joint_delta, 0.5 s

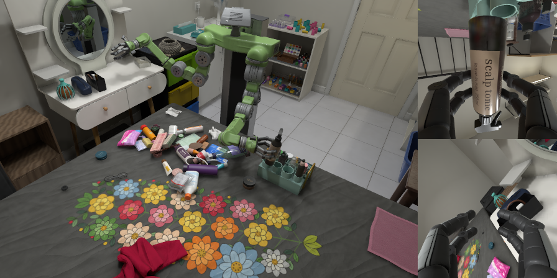R joints 70 11 82 40 -145 90 -111, 477 -661 464, 97 -17 -17, -24 -65 -72, 40, tips 18 -28 147, 18 28 146, -18 28 147, -18 -28 147. L joints 14 1 72 25 -41 -126 35, 441 544 250, -42 90 -9, -91 -42 5, 46, tips 19 30 146, 18 -32 146, -18 -32 146, -18 30 146. Torso joints 365. Base. Camera 1530 908 1163, -64 -46 -62, -61 80 3

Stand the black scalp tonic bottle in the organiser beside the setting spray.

R500500500500500499500501t500500500i500500500m500500500r500500500 L610538432475402597522485t500467486i500547477m500547478r500455478
